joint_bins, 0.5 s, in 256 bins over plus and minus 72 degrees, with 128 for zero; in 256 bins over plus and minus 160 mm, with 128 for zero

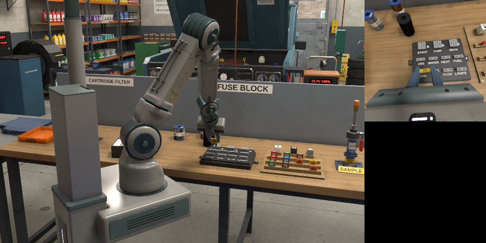R joints 16 29 40 130 35 -8 120, 516 203 104, 45 36 -81, 63 -78 0, 28. Torso joints 544. Base. Camera -470 -1030 615, 54 80 -27, 83 -56 0

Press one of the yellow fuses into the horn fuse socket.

127 134 131 130 132 119 124 0 128 128 128 128
